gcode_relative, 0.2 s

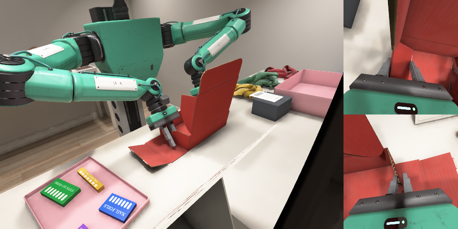R 540 -143 805, 57 0 -82, -1 -100 0, 14. L 533 80 833, 45 -1 -89, 1 -100 2, 52. Base. Camera 940 -462 1184, -69 55 -46, 66 75 -9

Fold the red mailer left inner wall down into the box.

T2 G91 G1 X1.0 Y4.4 Z-2.5 A4.6 B-6.8 C-0.3 S49.9
